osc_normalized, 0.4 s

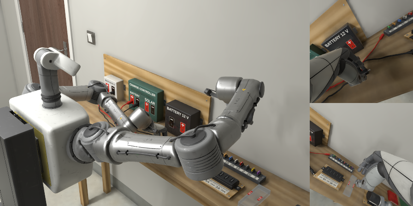R 545 -447 1199, 0 0 -100, 100 0 0, 25, tips 15 30 134, 26 71 135, 7 71 135, -11 44 71. L 562 -36 911, 4 -5 -100, -99 -10 -4, 10, tips 16 -37 134, 25 -63 135, 7 -64 135, -11 -45 61. Base. Camera -428 -1021 1859, 62 64 -45, 72 -69 1

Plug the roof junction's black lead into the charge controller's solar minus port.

[0.000, 0.002, 0.001, 0.000, 0.000, 0.000, 0.52, 0.000, 0.000, 0.000, 0.000, 0.000, 0.000, 0.000, 0.000, 0.000, 0.000, 0.000, 0.000, 0.162, 0.385, 0.140, -0.014, 0.011, 0.412, 1.00, 0.000, 0.000, 0.000, 0.000, 0.000, 0.000, 0.000, 0.000, 0.000, 0.000, -0.013, -0.004, 0.000, 0.000, 0.000]
